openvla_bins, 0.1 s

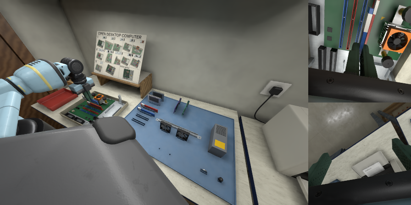R 402 233 -101, 0 75 66, -66 -50 56, 110. L -399 -21 636, 0 76 65, 43 -59 69, 4. Base. Head 49 41. Camera 509, 0 -75 -66

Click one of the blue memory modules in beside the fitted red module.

128 128 128 128 128 128 255 126 136 135 128 128 128 0 128 128 128 128 128
